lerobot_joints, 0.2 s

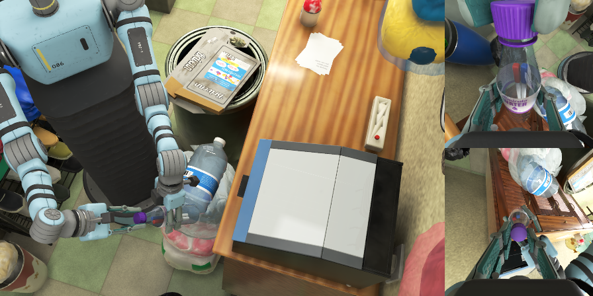R joints 72 -1 40 46 -99 130, 581 -35 58, 9 71 -69, -91 34 22, 30. L joints 66 -13 45 8 -96 -75, 594 44 -28, 23 -27 -94, -97 -7 -21, 54. Torso joints 497. Camera 938 17 1100, -37 21 -90, 48 88 1
{"right_j1.pos": 72.3, "right_j2.pos": -1.4, "right_j3.pos": 40.0, "right_j4.pos": 45.7, "right_j5.pos": -99.4, "right_j6.pos": 130.2, "right_grip.pos": 25, "left_j1.pos": 66.1, "left_j2.pos": -12.7, "left_j3.pos": 45.2, "left_j4.pos": 8.0, "left_j5.pos": -95.5, "left_j6.pos": -74.9, "left_grip.pos": 45, "t1.pos": 497.3}

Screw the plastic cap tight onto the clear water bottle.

{"right_j1.pos": 72.1, "right_j2.pos": -1.5, "right_j3.pos": 40.4, "right_j4.pos": 45.6, "right_j5.pos": -99.5, "right_j6.pos": 130.4, "right_grip.pos": 46, "left_j1.pos": 66.1, "left_j2.pos": -12.7, "left_j3.pos": 45.2, "left_j4.pos": 8.0, "left_j5.pos": -95.6, "left_j6.pos": -74.8, "left_grip.pos": 38, "t1.pos": 497.3}
